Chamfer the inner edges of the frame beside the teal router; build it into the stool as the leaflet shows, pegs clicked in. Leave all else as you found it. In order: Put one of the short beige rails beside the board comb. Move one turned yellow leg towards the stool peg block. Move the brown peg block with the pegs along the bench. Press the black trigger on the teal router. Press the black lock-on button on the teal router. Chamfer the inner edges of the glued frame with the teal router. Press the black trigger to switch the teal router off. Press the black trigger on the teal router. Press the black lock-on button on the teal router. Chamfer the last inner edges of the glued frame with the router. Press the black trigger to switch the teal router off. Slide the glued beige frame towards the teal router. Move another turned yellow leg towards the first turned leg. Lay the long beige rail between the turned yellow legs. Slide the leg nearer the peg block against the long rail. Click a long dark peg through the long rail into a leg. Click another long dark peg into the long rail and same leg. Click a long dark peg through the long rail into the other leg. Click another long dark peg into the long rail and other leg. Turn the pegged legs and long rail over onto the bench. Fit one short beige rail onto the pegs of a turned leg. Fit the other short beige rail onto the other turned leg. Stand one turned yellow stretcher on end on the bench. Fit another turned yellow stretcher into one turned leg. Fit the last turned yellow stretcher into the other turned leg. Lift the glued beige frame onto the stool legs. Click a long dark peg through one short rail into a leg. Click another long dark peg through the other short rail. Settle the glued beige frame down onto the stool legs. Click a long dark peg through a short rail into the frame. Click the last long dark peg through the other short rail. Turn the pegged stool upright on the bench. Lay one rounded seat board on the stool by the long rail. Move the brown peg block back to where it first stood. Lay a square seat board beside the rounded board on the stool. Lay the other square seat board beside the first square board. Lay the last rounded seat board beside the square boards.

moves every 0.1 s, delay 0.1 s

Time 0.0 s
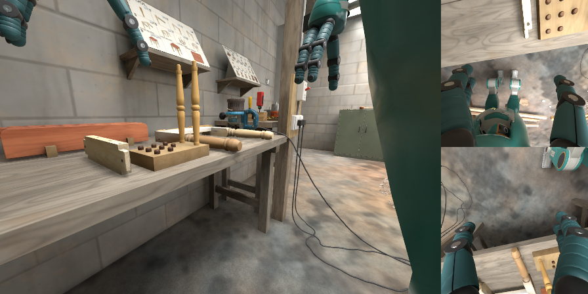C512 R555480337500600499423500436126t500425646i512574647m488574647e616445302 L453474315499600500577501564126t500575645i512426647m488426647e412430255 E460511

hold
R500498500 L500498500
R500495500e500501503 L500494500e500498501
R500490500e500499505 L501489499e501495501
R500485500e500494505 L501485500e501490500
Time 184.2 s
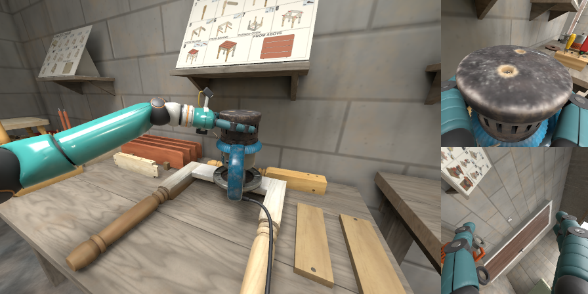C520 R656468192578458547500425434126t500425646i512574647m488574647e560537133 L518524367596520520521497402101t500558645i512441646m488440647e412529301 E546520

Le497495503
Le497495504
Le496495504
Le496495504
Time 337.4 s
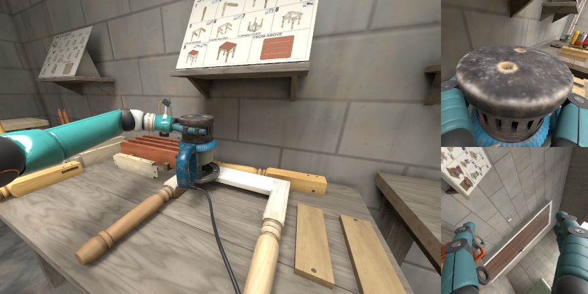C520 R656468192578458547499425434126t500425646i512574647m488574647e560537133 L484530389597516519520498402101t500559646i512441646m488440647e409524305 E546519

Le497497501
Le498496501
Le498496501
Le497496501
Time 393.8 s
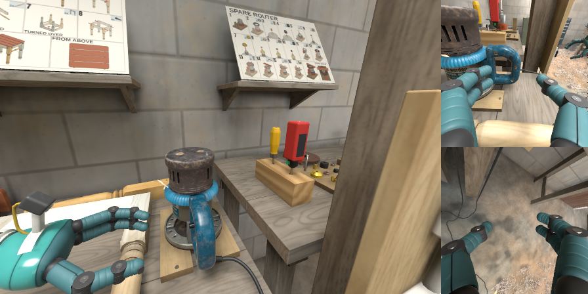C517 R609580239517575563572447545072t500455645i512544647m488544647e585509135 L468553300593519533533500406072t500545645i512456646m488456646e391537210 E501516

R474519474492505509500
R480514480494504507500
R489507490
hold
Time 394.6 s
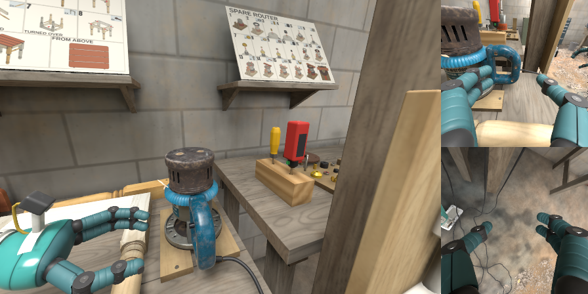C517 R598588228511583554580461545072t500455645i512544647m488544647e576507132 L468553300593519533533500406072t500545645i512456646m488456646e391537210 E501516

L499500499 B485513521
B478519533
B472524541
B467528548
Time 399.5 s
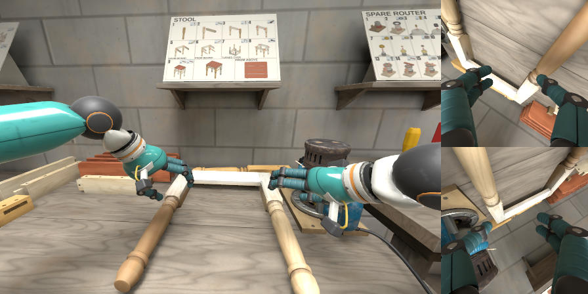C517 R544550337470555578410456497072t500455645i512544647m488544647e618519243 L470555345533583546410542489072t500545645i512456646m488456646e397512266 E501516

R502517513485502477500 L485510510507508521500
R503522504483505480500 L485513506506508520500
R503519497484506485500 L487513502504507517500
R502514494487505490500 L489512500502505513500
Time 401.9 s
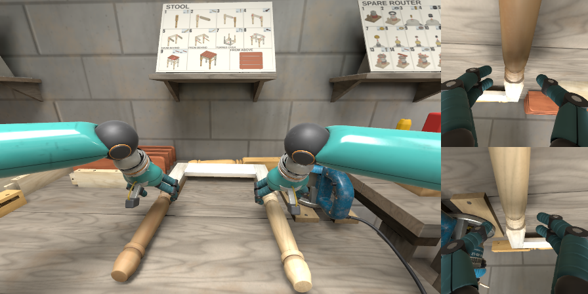C519 R541570347503585553400499507072t500455645i512544647m488544647e597515269 L456570352503584553400500505072t500545645i512456646m488456646e402511268 E499519

R499516502e497502500 L499515501
R500515501e498502499 L499515500
R500512501 L501513500
R500510499 L500510500
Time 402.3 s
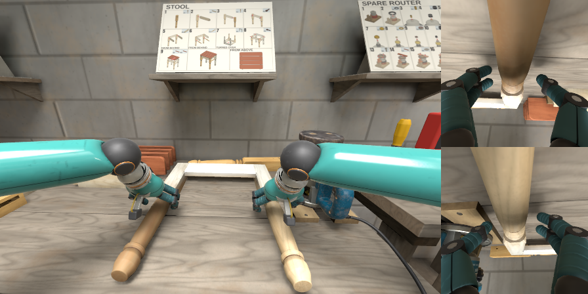C519 R541577349503584554400499507072t500455645i512544647m488544647e595517269 L455578352503584554400500505072t500545645i512456646m488456646e404514267 E499519

hold
R500501500 L500501500
hold
hold
Rt500505501i500496500m500496500 Lt500495500i500504500m500504500
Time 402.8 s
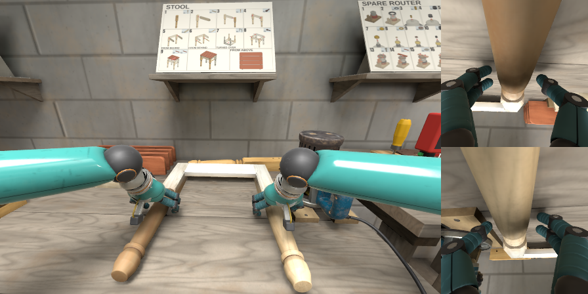C519 R541580349503584554400499507072t500455645i512544647m488544647e594518268 L456580352503584554400500505072t500545645i512456646m488456646e405515267 E499519

Ri500495500m500495500 Li500505500m500505500
Rt500505500 Lt500495500i500505500m500505500
Rt500505500i500495500m500495500 Lt500495500i500505500m500505500
Rt500505500i500495500m500495500 Lt500495500i500505500m500505500
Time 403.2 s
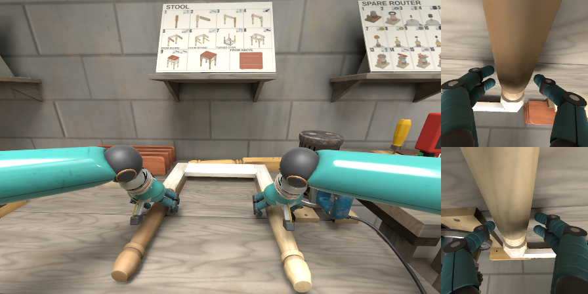C519 R541580349503584554400499507063t500460646i512539647m488539647e594518268 L456580352503584554400500505062t500540645i512460646m488461646e405515267 E499519

Rt500505500i500495500m500495500 Lt500495500i500505500m500505500
Rt500505500i500495500m500495500 Lt500495500i500505500m500505500
Rt500505500i500495500m500495500 Lt500496500i500505500m500505500
Rt500505500i500495500m500495500 Lt500495500i500505500m500505500
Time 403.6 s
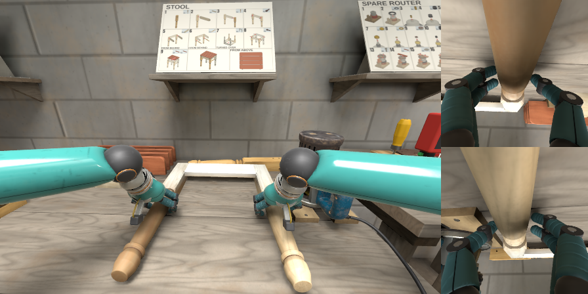C519 R541580349503584554400499507052t500465646i512534647m488534647e594518268 L456580352503584554400500505051t500534645i512466646m488466647e405515267 E499519

Rt500499500i500495500m500495500 Lt500496500i500505500m500505500
Rt500499500i500494500m500494500 Lt500496500i500505500m500505500
Ri500494500m500494500 Lt500501500i500505500m500505500
Ri500494500m500494500 Lt500494499i500504499m500504499
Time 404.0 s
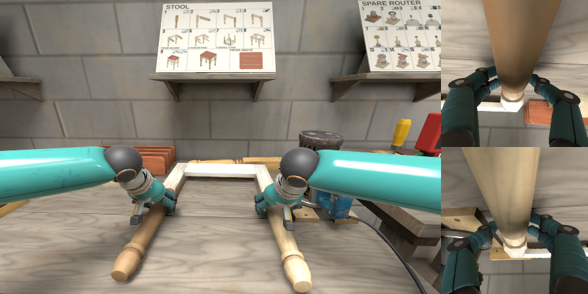C519 R541580349503584554400499507046t500465646i512528647m488528647e594518268 L456580352503584554400500505044t500531645i512470647m488470647e405515267 E499519

Ri500499500m500494500 Lt500482495i500513497m500513497
Rt500502499i500498499m500499499 Lt500471489i500521493m500521493
Rt500514497i500490497m500492497 Lt500469487i500523492m500523492
Rt500526493i500481494m500483494 Lt500469488i500525492m500525492
Rt500533488i500475491m500476491
hold
Ri500474490m500476491
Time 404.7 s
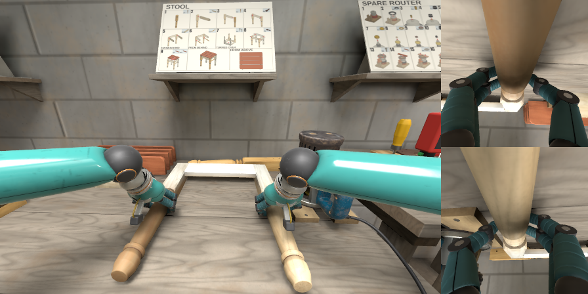C519 R541580349503584554400499507039t500468645i512525646m488524646e594518268 L455581352502584554400500505040t500529645i512472646m488472646e405515267 E499519

hold
Rm500475491
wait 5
L501499500
hold
hold
R501499491500499500500 L501498491
R502499483 L502498482
R502498480500499501500 L503498478
R502498482 L503497480500499500500
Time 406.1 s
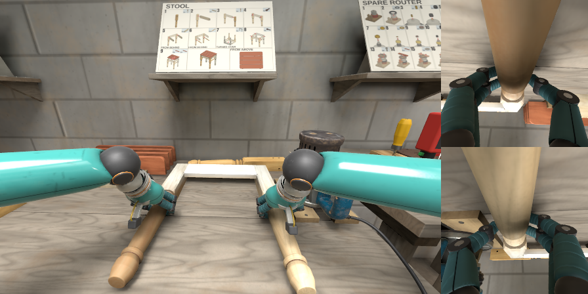C519 R541580345503584554400499506039t500468645i512525646m488524646e597518266 L456580348503584554400500505040t500529645i512471646m488472646e403516265 E499519

R501498489 L502498488
R500499496
hold
hold
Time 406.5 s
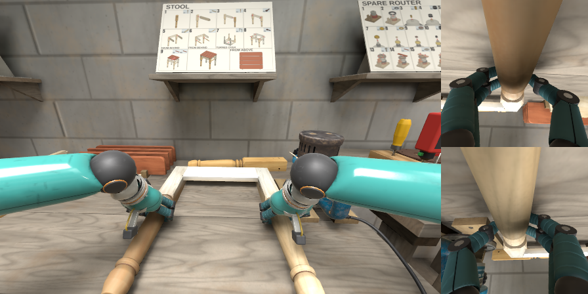C519 R542580340502584554400499506039t500468645i512525646m488524646e600519264 L457580343502584554400500504040t500529645i512472646m488472646e401517262 E499519

Rt500524493i500480494m500481494 Lt500477492i500519495m500518495
Rt500508498i500493498m500493498 Lt500492498i500507499m500506499
Rt500499500i500501500m500501500 Lt500501500i500499500m500499500
Rt500498500i500502500m500502500 Lt500502500i500498500m500498500
Rt500497500i500503500m500503500 Lt500502500i500497500m500497500
Rt500497500i500504500m500504500 Lt500503500i500496500m500495500
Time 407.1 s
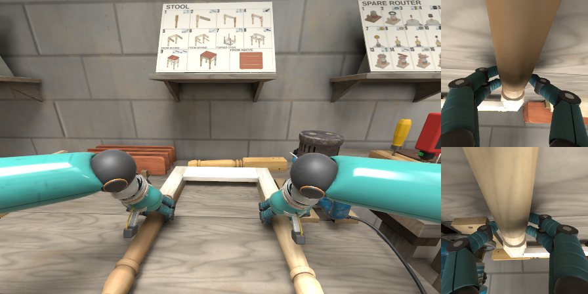C519 R542579340502584554400498506044t500465645i512528647m488525646e599519264 L457580343502584554400500504044t500532645i512469647m488471646e401517263 E499519

Rt500488500i500515500m500516500 Lt500512500i500489500m500488500
Ri500515500m500517500 Lt500514500i500488500m500487500
Rt500494500 Lt500510500
hold
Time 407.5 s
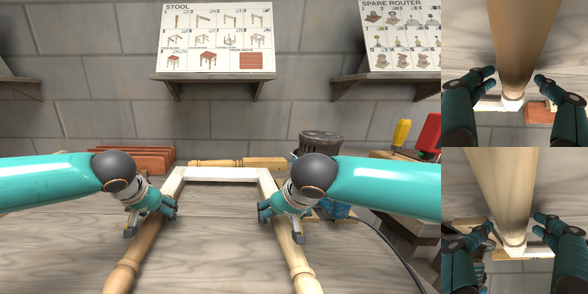C519 R542580340502584554400498506068t500455645i512541647m488540647e600519264 L457580343502584554400500504067t500543645i512459647m488459647e401517263 E499519

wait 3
L500499500
R500499500
hold
R500499500 L500499500
R500496500 L500496500
R500492500 L500492500
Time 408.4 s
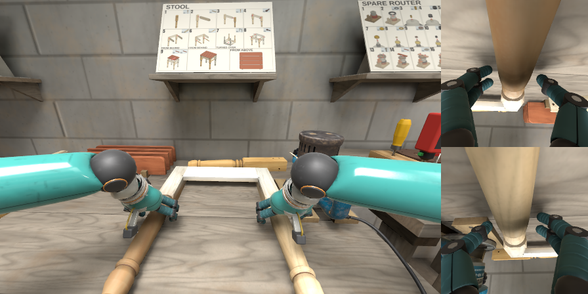C519 R542579340502584554400498506072t500455645i512544647m488544647e600519264 L457580343502584554400500504071t500545645i512457647m488456646e401517263 E499519

R500486500 L500486500
R500480499 L500480499
R500473496 L500474496
R501471493 L500470493
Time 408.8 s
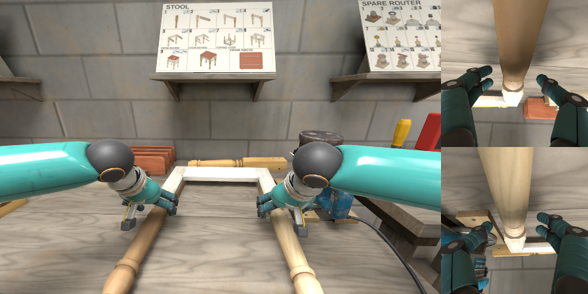C519 R542573340501584554400498506072t500455645i512544647m488544647e601517265 L457574343502584554400500504071t500545645i512457647m488456646e399514263 E499519

R500473490 L500472490
R500476490 L499477489
R500486493 L500487493
L500495499
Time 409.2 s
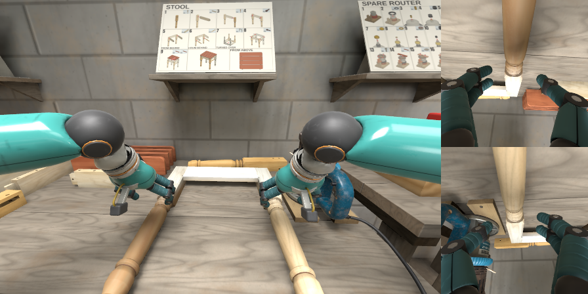C519 R542561336501584554400498505072t500455645i512544647m488544647e605513266 L456562339502584554400500504071t500545645i512457647m488456646e395510263 E499519

hold
hold
hold
hold
R491490506501504505500 L500499499
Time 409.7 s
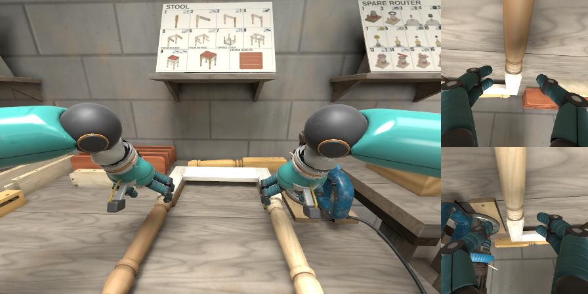C519 R542560335502584554400498505072t500455645i512544647m488544647e605512266 L456560338502584554400500504071t500545645i512457647m488456646e395509263 E499519

R481479513501508511500 L499498499
R473471518501512516500 L498497500501501500500
R469466521502514519500 L498496499
R466463523503514521500 L498496499501500500500
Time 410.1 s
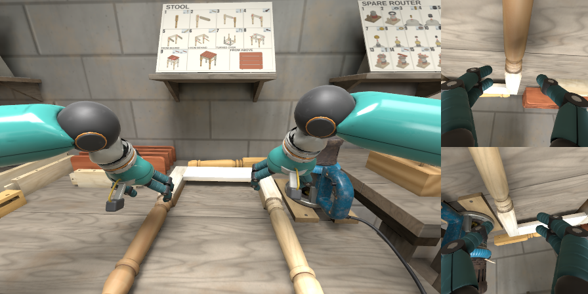C519 R535552341495583555403483517072t500455645i512544647m488544647e600513269 L456560338502584554400500504071t500545645i512457647m488456646e394509263 E499519

R466462523503515521500 L498496499
R466461521501515521500 L498496499501500501500
R466460519500515522500 L498495499
R467460515498514523500 L498496498501501500500
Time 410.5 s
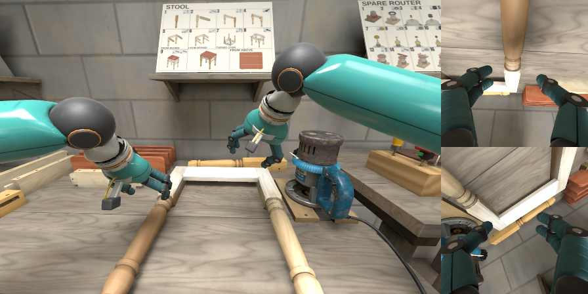C519 R519535351482578560419454536072t500455645i512544647m488544647e588513275 L455558338502583555400499504071t500545645i512457647m488456646e393508263 E499519

R467459512497513524500 L499496498
R467459511496513525500e474493511 L499496499501500500500
R468459510495513525500 L498495499
R469459507494512524500 L498495499501500500500
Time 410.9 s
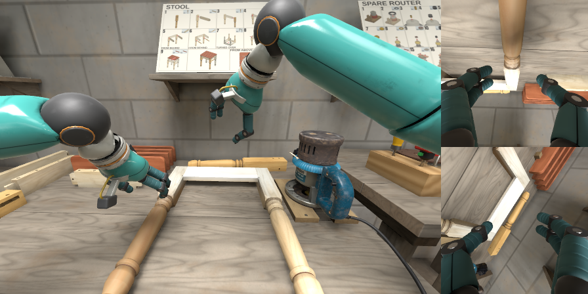C519 R504517357467572561451432554072t500455645i512544647m488544647e575511281 L455556337502582557400499505071t500545645i512457647m488456646e392508262 E499519

R469461504492511524500 L498495499
R469462502490510525500 L499496499501501500500
R471464500489509524500 L499496499
R471464499488508523500 L498496498
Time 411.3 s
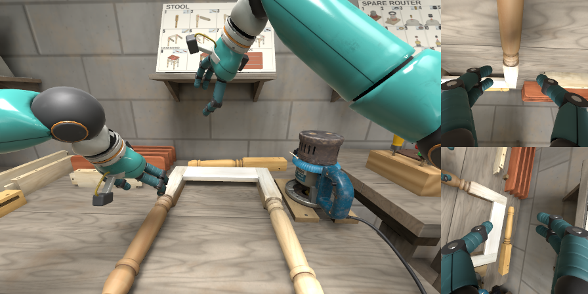C519 R490499359451564559488428569072t500455645i512544647m488544647e562507285 L454554337503582558400499506071t500545645i512457647m488456646e390507262 E499519

R471465497487508523500 L498495498501500501500
R472467494486507523500 L498496498
R473469493485506522500 L498496499
R473469492483505522500 L498496499501500500500
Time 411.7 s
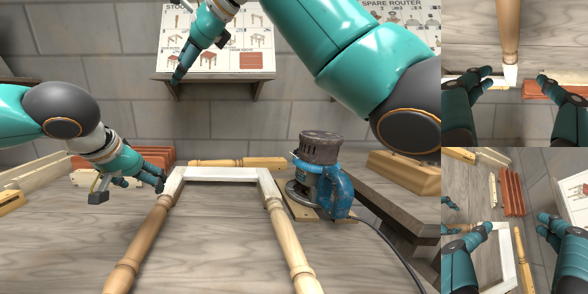C519 R477483357436556553520446582072t500455645i512544647m488544647e550502286 L453552336502581559400498506071t500545645i512457647m488456646e389506261 E499519

R474471490482504521500 L499496498501501500500
R475474489481503520500 L499496498
R476475488481502519500 L499495498501500500500
R478477487480501519500 L498496499
